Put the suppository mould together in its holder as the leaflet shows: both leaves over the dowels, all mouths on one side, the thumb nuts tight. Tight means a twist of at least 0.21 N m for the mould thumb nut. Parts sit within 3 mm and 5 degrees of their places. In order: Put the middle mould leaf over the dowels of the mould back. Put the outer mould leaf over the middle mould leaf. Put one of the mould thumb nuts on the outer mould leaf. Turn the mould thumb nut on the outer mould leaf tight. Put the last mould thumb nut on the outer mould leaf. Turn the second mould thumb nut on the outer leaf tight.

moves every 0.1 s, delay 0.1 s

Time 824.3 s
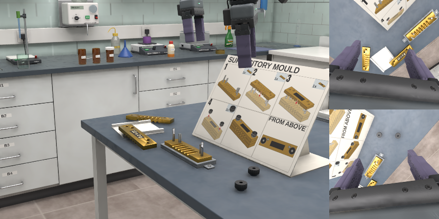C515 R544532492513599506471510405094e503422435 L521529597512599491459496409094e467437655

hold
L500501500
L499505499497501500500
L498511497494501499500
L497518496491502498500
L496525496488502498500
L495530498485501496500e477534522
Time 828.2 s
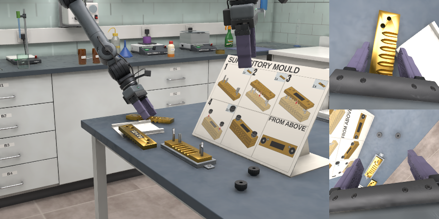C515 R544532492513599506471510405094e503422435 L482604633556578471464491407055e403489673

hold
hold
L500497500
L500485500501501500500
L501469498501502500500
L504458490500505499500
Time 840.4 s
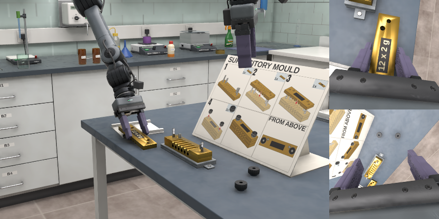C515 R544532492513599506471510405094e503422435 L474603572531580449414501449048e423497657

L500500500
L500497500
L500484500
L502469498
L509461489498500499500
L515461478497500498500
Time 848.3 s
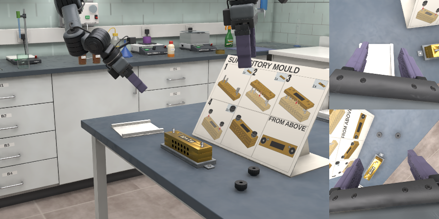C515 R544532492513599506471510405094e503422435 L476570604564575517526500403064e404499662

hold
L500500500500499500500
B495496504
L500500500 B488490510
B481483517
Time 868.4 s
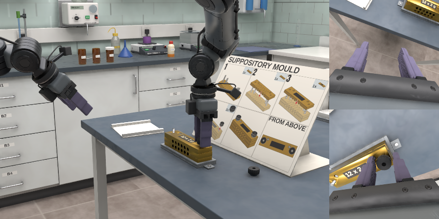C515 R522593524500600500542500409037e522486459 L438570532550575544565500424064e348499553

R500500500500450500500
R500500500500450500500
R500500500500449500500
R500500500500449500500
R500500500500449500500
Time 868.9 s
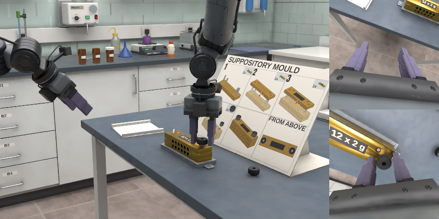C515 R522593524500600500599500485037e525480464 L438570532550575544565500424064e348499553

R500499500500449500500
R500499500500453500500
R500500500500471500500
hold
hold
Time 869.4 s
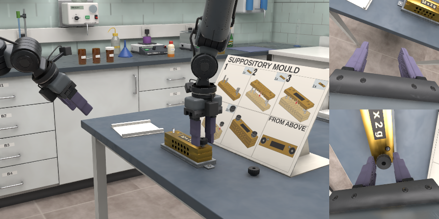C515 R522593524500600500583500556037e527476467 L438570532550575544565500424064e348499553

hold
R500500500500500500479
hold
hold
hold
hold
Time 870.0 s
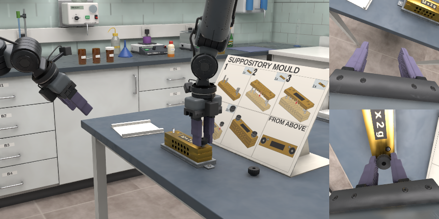C515 R522593524500600500583500556026e527476467 L438570532550575544565500424064e348499553

hold
R500500500500512500500
R500500500500533500500
R500500500500547500500
R500500500500550500500
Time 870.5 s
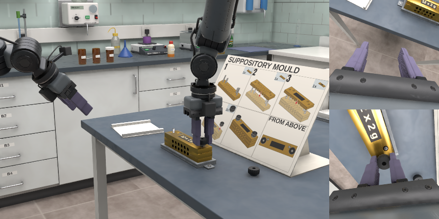C515 R522593524500600500599500516025e526479465 L438570532550575544565500424064e348499553

R500500500500550501500
R500500500500551501500
R500500500500551500500
R500500500500551500500
R501500500500551501500
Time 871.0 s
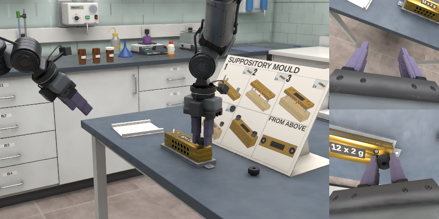C515 R522593524500600500568500427025e523485460 L438570532550575544565500424064e348499553

R501500500500551500500
R501500500500551500500
R501500500500551500500
R501500500500551500500
R501500500500551500500
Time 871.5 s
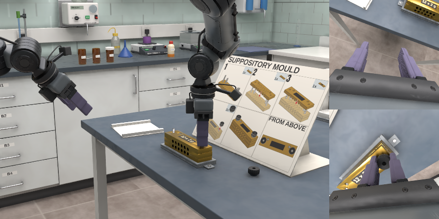C515 R522593524500600500486500401025e519490458 L438570532550575544565500424064e348499553

R501500500500551500500
R501500500500550500500
R501500500500550500500
R501500500500551500500
R501500500500551500500
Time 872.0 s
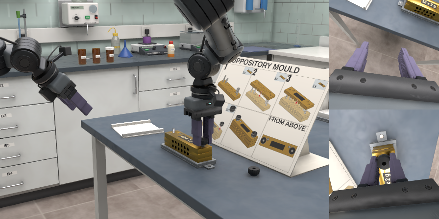C515 R522593524500600500410500456025e514496455 L438570532550575544565500424064e348499553

R501500500500551500500
R501500500500551500500
R501500500500551500500
R501500500500551500500
R501500500500550500500
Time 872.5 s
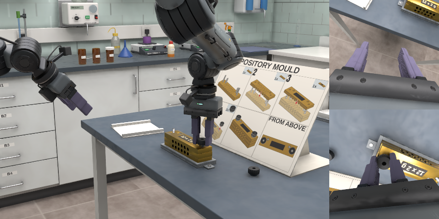C515 R522593524500600500420500560025e503504451 L438570532550575544565500424064e348499553

R501500500500550500500
R501500500500551500500
R501500500500551500500
R500500500500550500500
R500500500500550500500
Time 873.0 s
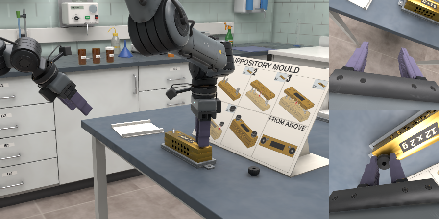C515 R522593524500600500505500600025e490510449 L438570532550575544565500424064e348499553

R500500500500550500500e481507499
R500500500500551500500
R500500500500551500500
R500500500500538500500
R500500500500517500500
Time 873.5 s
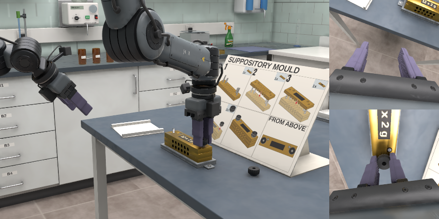C515 R522593524500600500582500557025e480513449 L438570532550575544565500424064e348499553

hold
hold
R500500500500500500512
hold
hold
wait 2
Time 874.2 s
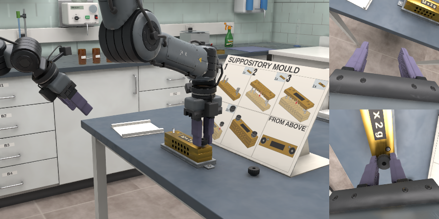C515 R522593524500600500584500554034e480514449 L438570532550575544565500424064e348499553

hold
R500500500500496500500
R500500500500478500500
R501500500500459500500e517496500
R501500500500451500500
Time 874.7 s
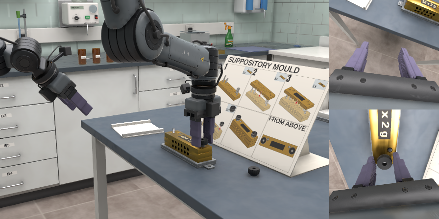C515 R521593524500600500569500572037e481513449 L438570532550575544565500424064e348499553

R501499500500449500500
R499500501500449500500
R500500500500449500500e525490504
R501500500500450501500
R501500500500450501500
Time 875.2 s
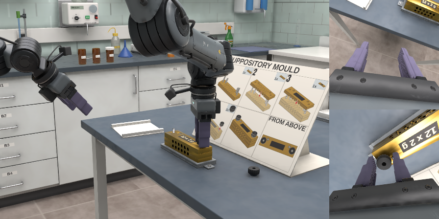C515 R522593524500600500469500595037e496508450 L438570532550575544565500424064e348499553

R499500500500450500500
R500500500499450500500
R500499500499450500500
R500499500500450501500
R500500500500449501500
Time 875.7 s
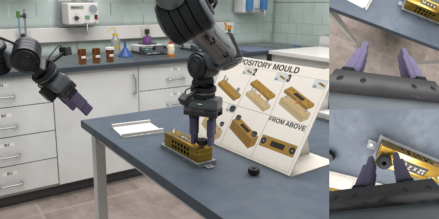C515 R522593524500600500404500527037e507502452 L438570532550575544565500424064e348499553

R501500500500450500500
R500500500500450500500
R499500500500450500500
R500500500500450500500
R500500500500449500500
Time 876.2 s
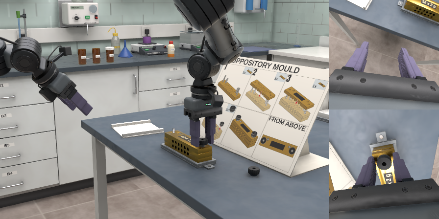C515 R522593524500600500424500435037e515495455 L438570532550575544565500424064e348499553

R500500500500449500500
R500499501500450500500
R500499501500450500500
R500500500500449500500
R500500500500449500500
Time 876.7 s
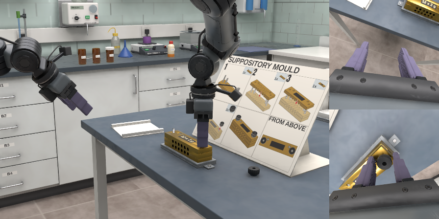C515 R522593524500600500512500401037e520489458 L438570532550575544565500424064e348499553

R500500500500449500500
R500500500500450500500
R500500500500450500500
R500500500500449500500
R500500500500449500500
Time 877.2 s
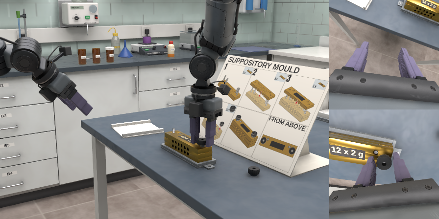C515 R522593524500600500585500447037e523484461 L438570532550575544565500424064e348499553

R500499500500450500500
R500499500500450500500
R500500500500450500500
R500500500500453500500
R500500500500471500500
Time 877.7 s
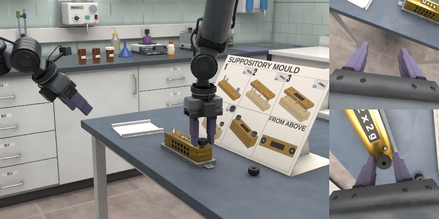C515 R522593524500600500588500548037e527476467 L438570532550575544565500424064e348499553

hold
R499500500500499500500
hold
R500500500500500500479
R500500500
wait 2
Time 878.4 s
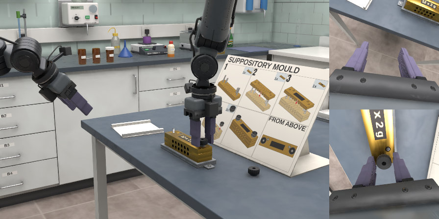C515 R522593524500600500584500555037e527476467 L438570532550575544565500424064e348499553

hold
hold
R500500500500504500500
R500500500500522500500
R500500500500541500500
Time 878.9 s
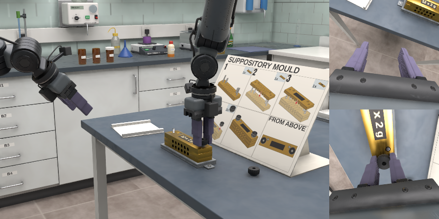C515 R522593524500600500587500549025e527477466 L438570532550575544565500424064e348499553

R500500500500549500500
R500500500500551501500
R500500501500551501500
R500500501500550500500
R500500501500550500500
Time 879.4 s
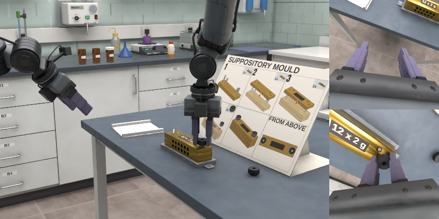C515 R522593524500600500590499457025e524483462 L438570532550575544565500424064e348499553

R500500500500551501500
R501500500500551500500
R501500500501551500500
R501500500501551500500
R501500500501551500500
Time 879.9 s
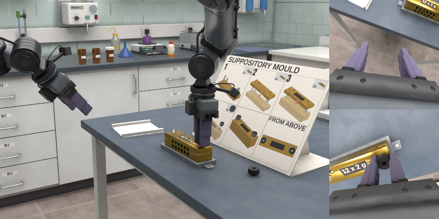C515 R522593524500600500515500401025e520489458 L438570532550575544565500424064e348499553

R501500500501550500500
R501500500501550500500
R501500500501551500500
R501500500501551500500
R501500500500551500500
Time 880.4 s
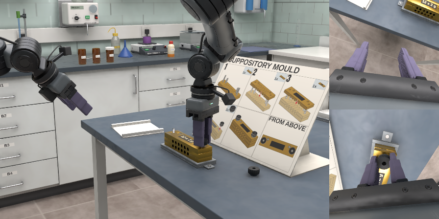C515 R522593524500600500426500433025e514495455 L438570532550575544565500424064e348499553

R501500500500551500500
R501500500500550500500
R501500500500550500500
R501500500500551500500
R500500500500551499500
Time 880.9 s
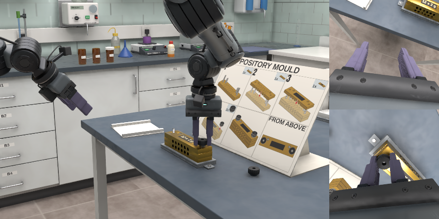C515 R522593524499600500401500515025e508501453 L438570532550575544565500424064e348499553

R500500500500550499500
R500500500500550500500
R500500500500550500500
R500500500500551500500
R500500500500551500500
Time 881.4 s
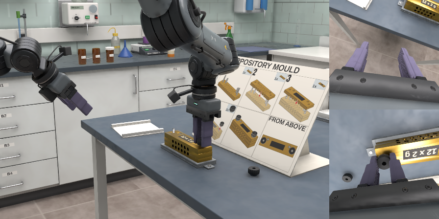C515 R522593524500600500457500590025e497507450 L438570532550575544565500424064e348499553

R500500500500550500500e480508498
R500500500500550500500
R500500500499550500500
R500500500499550500500
R500500500500547500500
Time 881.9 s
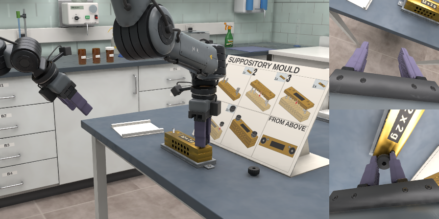C515 R522593524500600500552499585025e485512449 L438570532550575544565500424064e348499553

R500500500500529501500
hold
hold
R500500500500500501512
hold
hold
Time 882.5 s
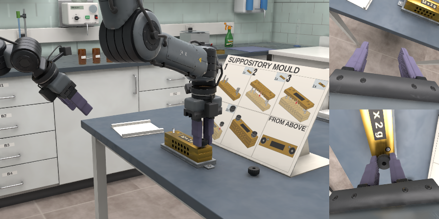C515 R522593524500600500584499554025e480513449 L438570532550575544565500424064e348499553

hold
hold
hold
R500500500500496500500
R500500500500478500500
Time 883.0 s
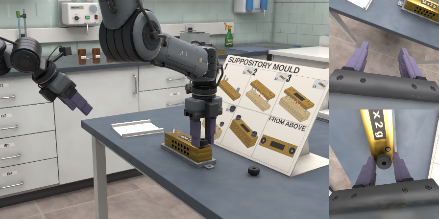C515 R522594524500600500583500556037e480513449 L438570532550575544565500424064e348499553

R500500501500459500500e518496500
R501499501500451500500
R501500499500449500500
R499500500500449500500
R499500500500450500500e525490503
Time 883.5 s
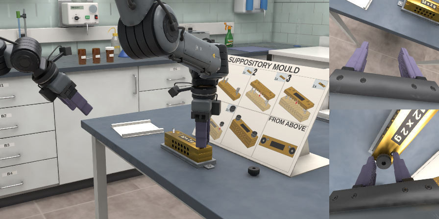C515 R522594524500600500517500598037e488511449 L438570532550575544565500424064e348499553

R501499501500450500500
R501500499499450501500
R500500499499449501500
R500500500500450500500
R500500500500450500500
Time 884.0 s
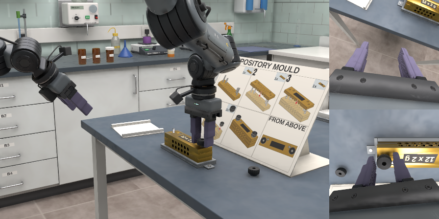C515 R522593524500600500427500569037e501505451 L438570532550575544565500424064e348499553

R500500500500450501500
R500500501500450501500
R500500500500449500500
R500500500500449500500
R500500500500450500500
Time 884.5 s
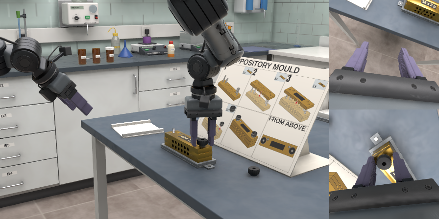C515 R522594524500600500405500468037e512497454 L438570532550575544565500424064e348499553

R500500500500450500500
R500500500500449500500
R500499500500449500500
R500499500500450500500
R500500501500450500500
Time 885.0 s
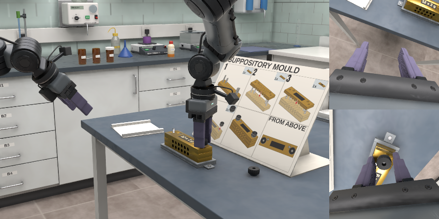C515 R522593524500600500473500404037e519491457 L438570532550575544565500424064e348499553

R500500500500450500500
R500500500500450500500
R500500500500449500500
R499500501500449500500
R500499500500449500500
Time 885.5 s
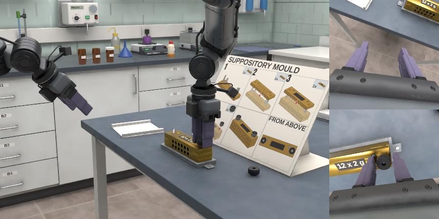C515 R522594524500600500565500424037e523485461 L438570532550575544565500424064e348499553

R500499500500450500500
R501500500500450500500
R500500500500449500500
R500500500500449500500
R500500500500450500500
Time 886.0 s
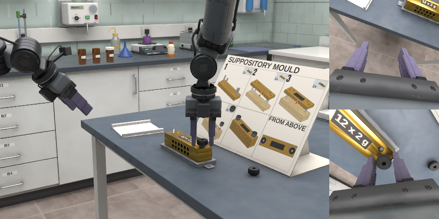C515 R522594524500600500599500513037e526479465 L438570532550575544565500424064e348499553

R499500500500453500500
R499500500500471500500
R500500500
hold
R500500500500500500500
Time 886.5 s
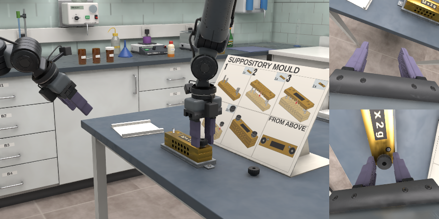C515 R522594524500600500584500555037e527476468 L438570532550575544565500424064e348499553

hold
R500500500500500500479
hold
hold
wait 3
R500500500
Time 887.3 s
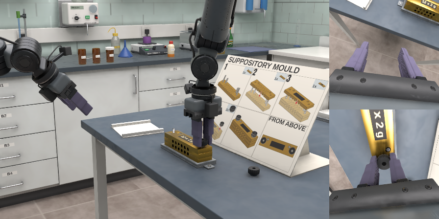C515 R522594524500600500584500555025e527476468 L438570532550575544565500424064e348499553

hold
R500500500500504500500
R500500500500523500500
R500500500500543500500
R500500500500552501500
R500500500500553501500
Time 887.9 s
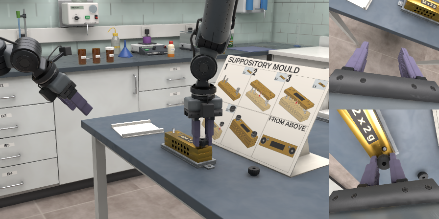C515 R522594524500600500600500503025e525479465 L438570532550575544565500424064e348499553

R500500500500553500500
R500500500500553500500
R500500500500553501500
R500500500500553500500
R500500500500553500500
